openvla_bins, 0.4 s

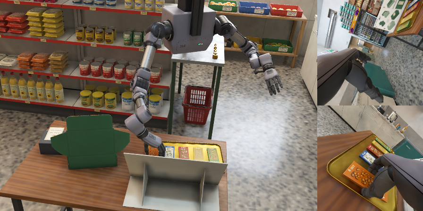R -25 248 1756, -4 86 52, 100 2 4, 49, tips 15 14 125, 23 78 125, 5 78 125, -14 78 122, -34 78 109. L 667 -78 1952, 32 95 -3, 36 -10 93, 96, tips 15 12 123, 26 -105 124, 5 -106 125, -16 -106 122, -40 -102 103. Base. Camera 1137, 4 -86 -52

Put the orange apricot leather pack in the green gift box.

127 121 124 128 128 128 87 129 137 126 127 123 127 128 130 127 128 126 128 128 126 128 128 128 128 128 128 128 255 128 128 128 128 128 128 128 128 128 128 128 128 128 128 128 128 128 128
